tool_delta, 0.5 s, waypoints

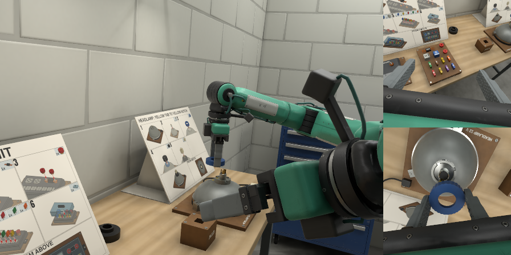R 97 286 1020, 0 100 1, 10 1 -99, 58. L 82 158 380, -52 51 69, 82 6 58, 110. Base. Camera 446, 1 18 98, 100 -8 0

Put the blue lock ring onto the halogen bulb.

R518499507500501497494 L500499500 B500500500
